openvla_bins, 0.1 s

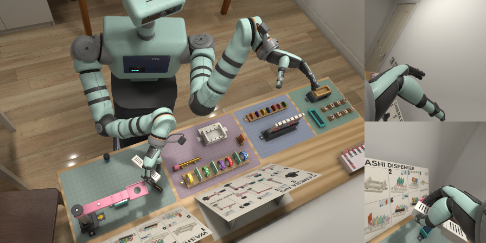R -99 192 953, 8 80 60, -61 51 -60, 21, tips 13 22 104, 17 56 105, 3 56 105. L 295 -93 691, 6 93 -36, -99 1 -13, 81, tips 13 10 103, 18 -89 104, 3 -89 105. Base. Camera 1172, 14 -48 -87

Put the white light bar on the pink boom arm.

119 135 113 126 134 138 20 128 128 128 128 128 128 128 128 128 128 128 128 128 128 128 255 128 128 128 128 128 128 128 128 128 128 128 128
